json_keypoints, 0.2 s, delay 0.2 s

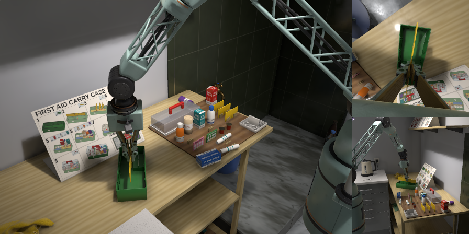R 664 521 113, 11 -8 -99, 60 80 0, 2. Camera -123 1015 847, 62 -58 -52, -69 -73 0
{"arm": {"points": [650.6, 531.3, 231.9, 657.5, 512.4, 113.1, 670.6, 530.0, 113.1]}}

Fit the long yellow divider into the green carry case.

{"arm": {"points": [644.4, 537.1, 224.8, 659.5, 512.9, 107.8, 671.6, 529.3, 107.7]}}
